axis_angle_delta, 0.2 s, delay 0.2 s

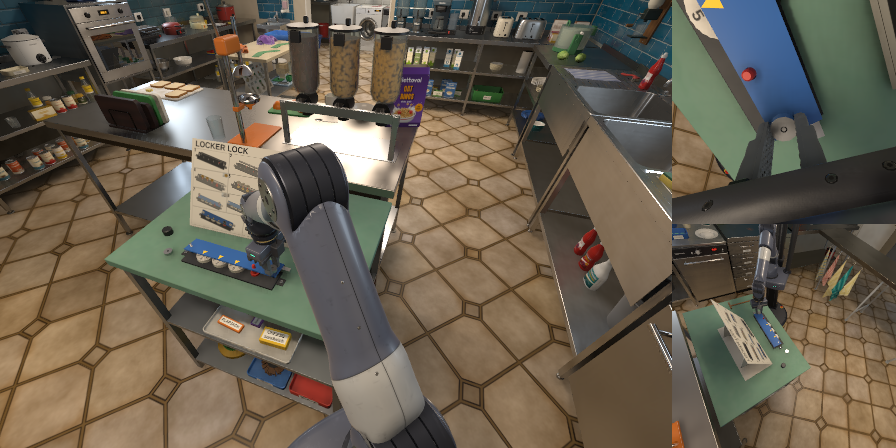R 574 60 51, 1 0 -100, 61 -79 0, 24. Base. Camera 18 119 693, 67 -31 -67, -42 -91 0

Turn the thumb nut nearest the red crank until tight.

position: -0.1 -0.1 -0.1; rotation: 0.00 0.01 -1.00 21.1; gripper: 2.0
base: 0.0 0.0 0.0
